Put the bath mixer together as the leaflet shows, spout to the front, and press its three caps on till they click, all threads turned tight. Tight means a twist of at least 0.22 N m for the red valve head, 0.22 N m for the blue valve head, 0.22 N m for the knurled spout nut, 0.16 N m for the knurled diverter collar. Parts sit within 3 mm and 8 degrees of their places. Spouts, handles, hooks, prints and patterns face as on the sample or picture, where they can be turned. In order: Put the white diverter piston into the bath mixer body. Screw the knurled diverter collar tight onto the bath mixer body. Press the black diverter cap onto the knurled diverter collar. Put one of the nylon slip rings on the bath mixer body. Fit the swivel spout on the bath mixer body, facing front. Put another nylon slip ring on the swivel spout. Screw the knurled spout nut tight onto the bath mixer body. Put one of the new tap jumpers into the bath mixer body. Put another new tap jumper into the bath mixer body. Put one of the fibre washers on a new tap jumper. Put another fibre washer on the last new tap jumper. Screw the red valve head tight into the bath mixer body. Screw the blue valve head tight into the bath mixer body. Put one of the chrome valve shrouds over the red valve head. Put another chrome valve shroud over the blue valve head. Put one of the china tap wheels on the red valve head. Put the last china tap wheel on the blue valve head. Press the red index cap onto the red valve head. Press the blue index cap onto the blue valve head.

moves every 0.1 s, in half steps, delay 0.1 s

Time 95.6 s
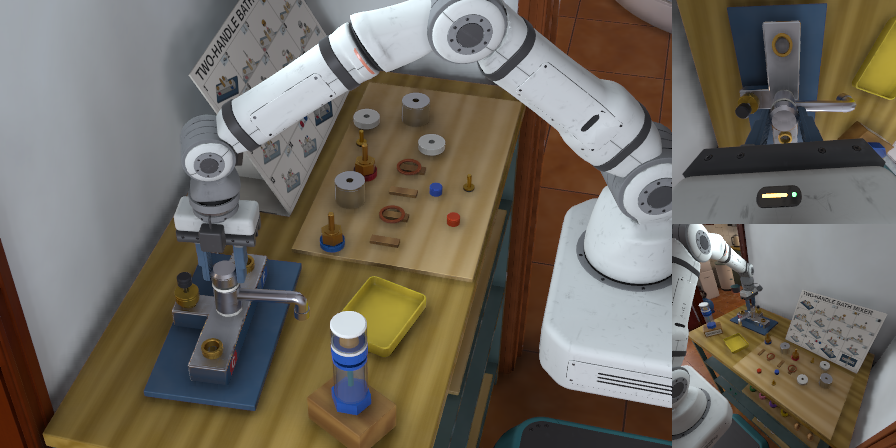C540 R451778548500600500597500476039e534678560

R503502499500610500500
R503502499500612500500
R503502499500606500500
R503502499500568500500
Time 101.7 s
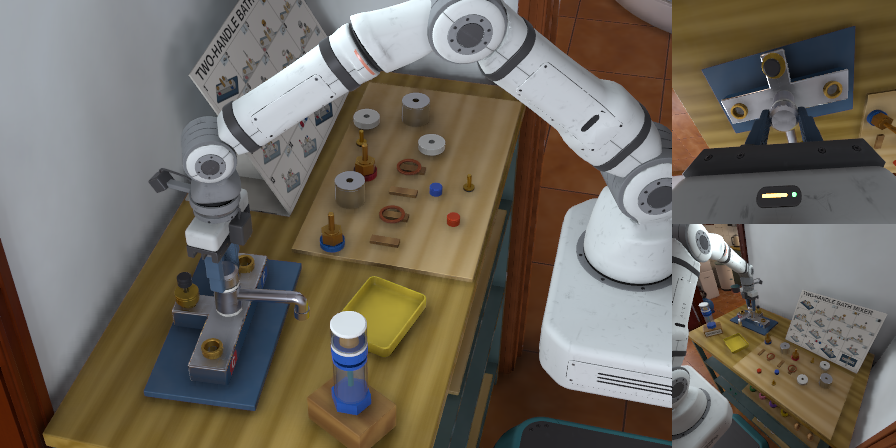C540 R451778548500600500543500590039e534678560

R503500499498610499500
R503500499499610502500
R503500499499610502500
R503500499499610502500
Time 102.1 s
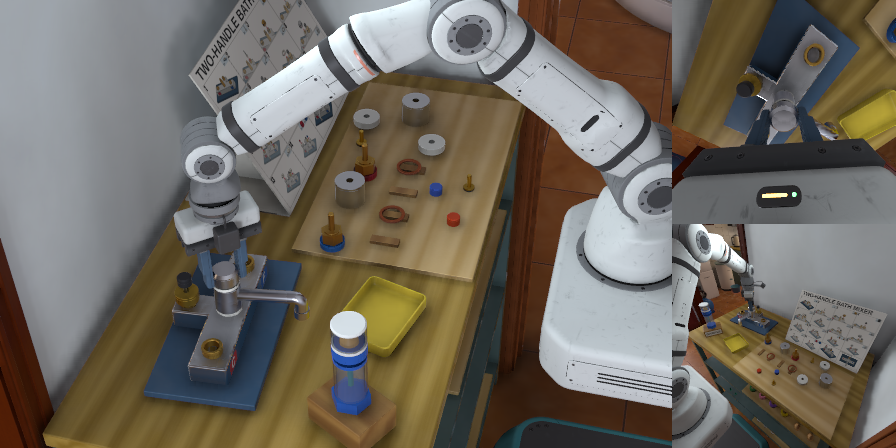C540 R451778548500600500594500533039e534678560

R503500499499610502500
R502500501499610502500
R502500501499610502500
R502500501499610502500
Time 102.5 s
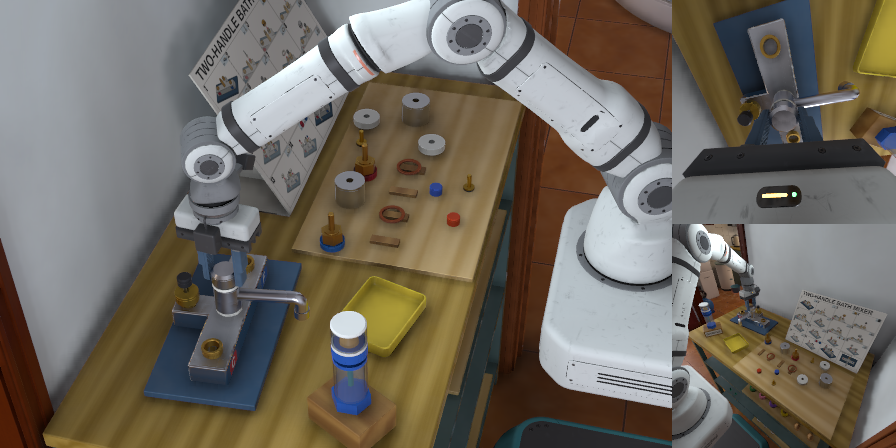C540 R451778548500600500591499457039e534678560

R502500501500610500500
R502500501500602500500
R502500501500566500500
R502498501500528500500
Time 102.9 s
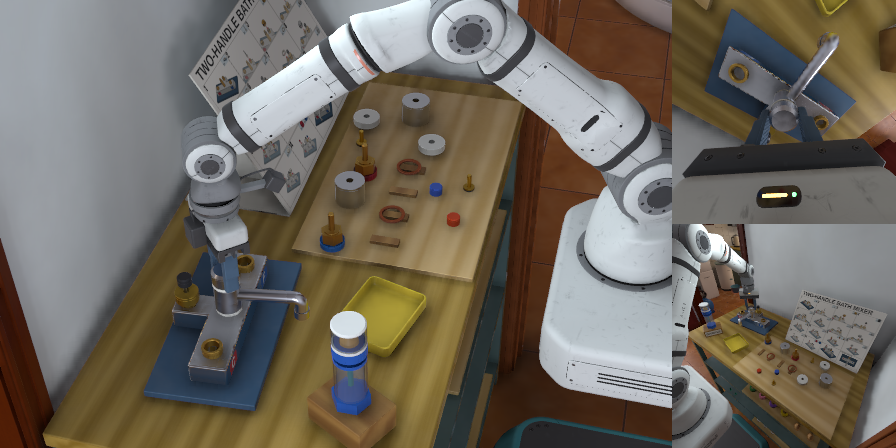C540 R451778548500600500539500408039e534678560

hold
hold
R502498501500498500510
hold
hold
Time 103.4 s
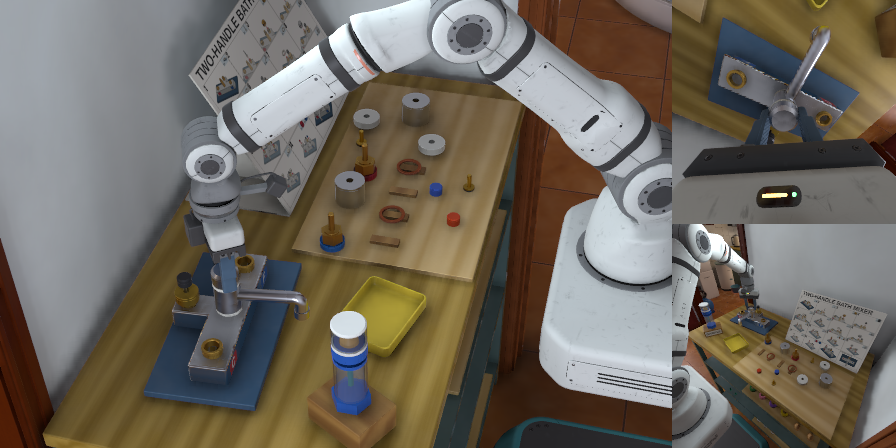C540 R451778548500600500534500406039e534678560

hold
R501500498500492500500
R501500498500456500500
R500500500500418500500
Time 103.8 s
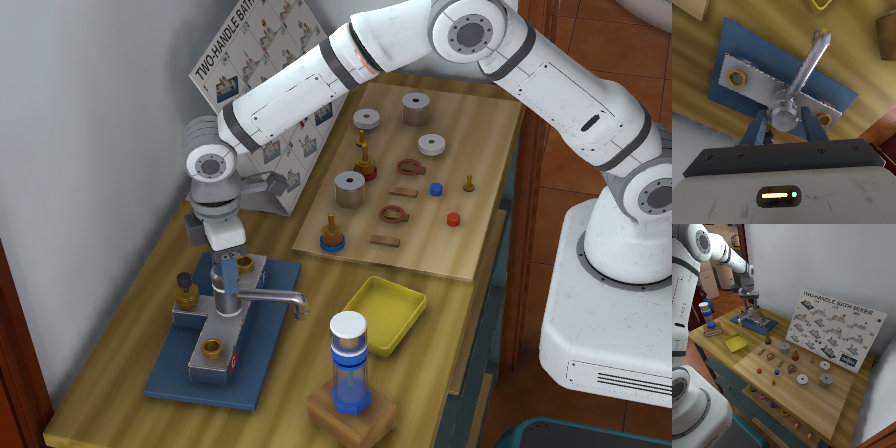C540 R451778548500600500538500408049e534678560

R500500500500396500500
R500500500502390501500
R500500500502390501500
R502498501500390500500
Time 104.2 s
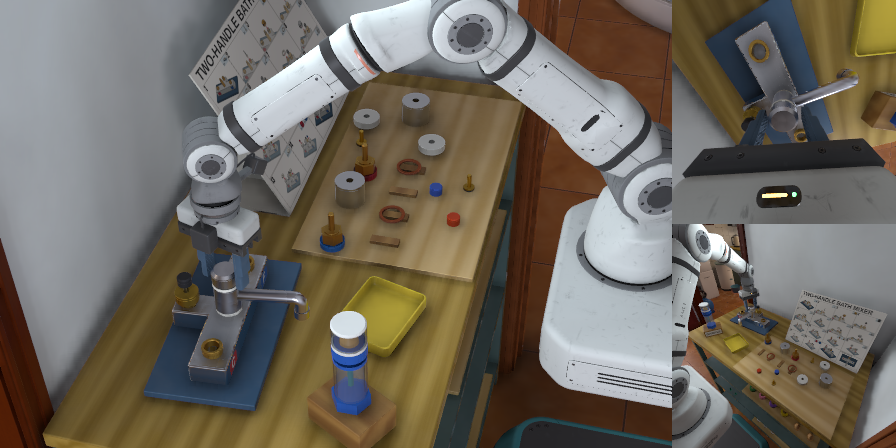C540 R451778548500600500590500457049e534678560

R502500501501390498500
R500500500501390498500
R501500498500392500500
R500500500500392500500
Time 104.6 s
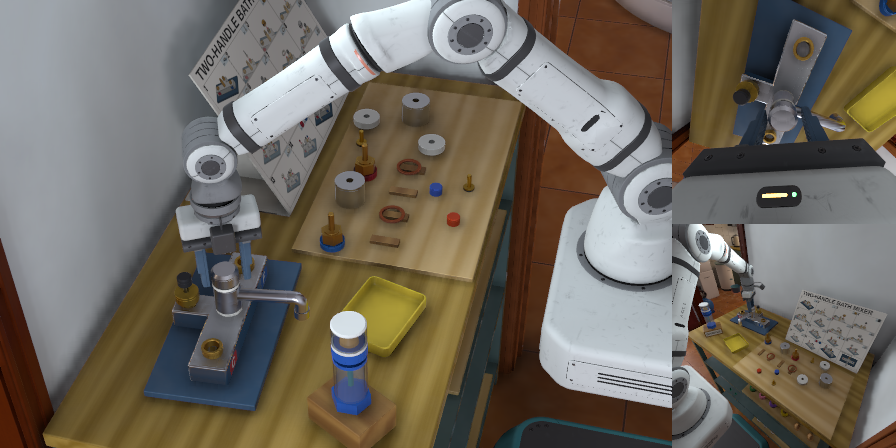C540 R451778548500600500594500533049e534678560

R500498500500390500500
R500498500500390500500
R500500500500390500500
R502500501500390500500
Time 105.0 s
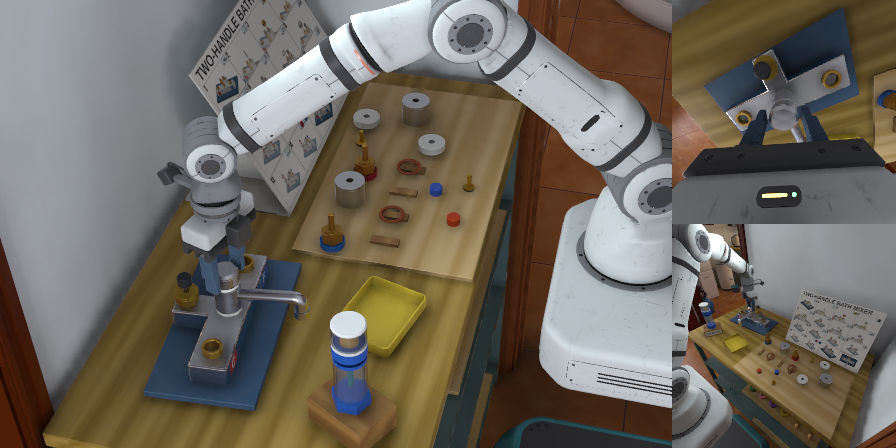C540 R451778548500600500544500590049e534678560

R500500500502390501500
R500500500502390501500
R500498500500390500500
R500500500501392498500
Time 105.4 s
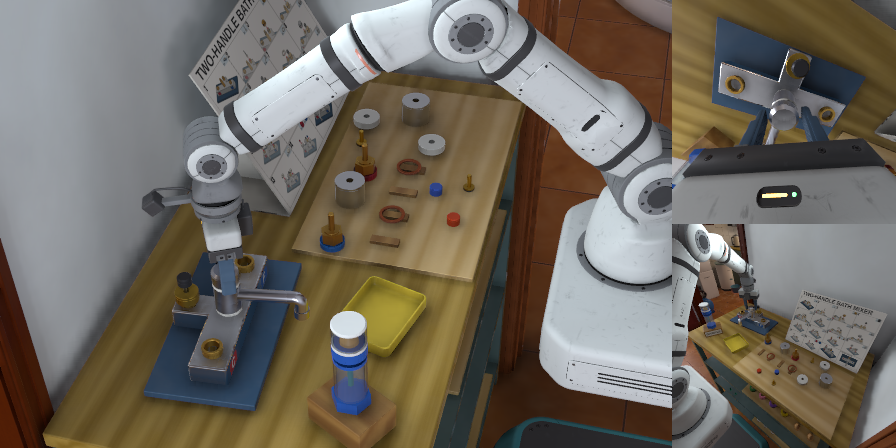C540 R452778548500600500468500595049e534678560

R500500500501392498500
R501500498500390500500
R500498500500390500500
R502498501502390501500
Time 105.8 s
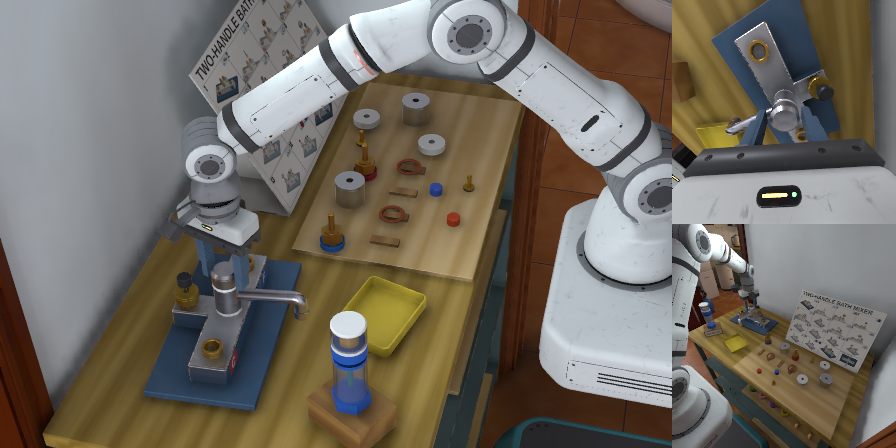C540 R451778548500600499411501545049e534678560

R500500500502390501500
R500500500500398500500
R500500500500434500500
R500500500500474500500
